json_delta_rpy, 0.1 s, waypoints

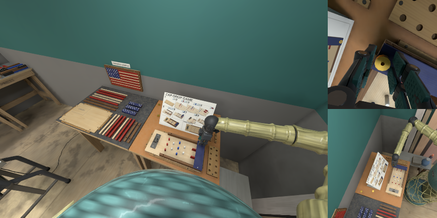R 565 -207 929, 0 0 -100, -100 2 0, 33. Base. Camera 130 12 1684, 69 11 -72, 16 -99 0

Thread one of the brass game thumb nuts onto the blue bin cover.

{"arm": {"position": {"x": -0.9, "y": -0.1, "z": -0.1}, "rotation": {"roll": 0.2, "pitch": 0.1, "yaw": -0.9}}, "base": {"forward": -0.1, "left": 0.0, "turn_left": 0.0}}
